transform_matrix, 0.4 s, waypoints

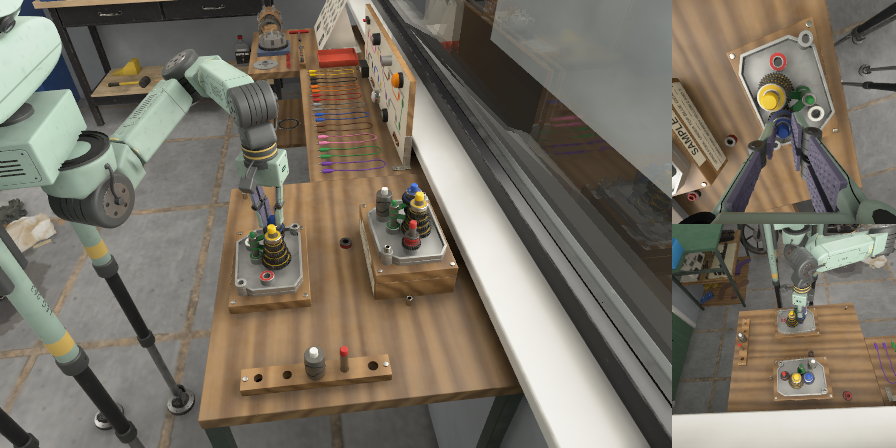R 555 -23 137, 1 0 -100, -92 39 -1, 19. Base. Camera 602 -745 708, 9 76 -65, 99 -15 -3
matrix: -0.389 -0.921 0.009 0.555 -0.921 0.389 -0.003 -0.023 -0.001 -0.010 -1.000 0.137; gripper: 0.019
base: 0.000 0.000 0.000

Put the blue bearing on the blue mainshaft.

matrix: -0.377 -0.926 -0.001 0.559 -0.926 0.377 0.001 -0.032 -0.001 0.001 -1.000 0.179; gripper: 0.024
